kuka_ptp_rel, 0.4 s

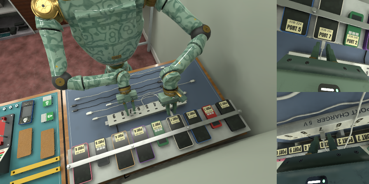R joints 54 14 -94 99 29 -102 125, 472 -7 61, 77 0 -64, 0 100 0, 29. L joints 67 40 -79 101 66 -86 -91, 555 190 128, 50 0 -87, 0 -100 0, 22. Torso joints 390. Base. Camera 755 -42 832, -45 13 -88, 29 96 -1

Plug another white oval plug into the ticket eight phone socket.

R: PTP_REL {A1 -0.88, A2 0.30, A3 1.13, A4 2.66, A5 1.14, A6 -3.21, A7 0.31}
R: GRIP(28.9)
L: PTP_REL {A1 0.42, A2 0.60, A3 0.12, A4 1.64, A5 0.83, A6 -1.45, A7 1.34}
L: GRIP(24.8)
SET_base({forward -0.3, left 0.0, turn_left 0.01})
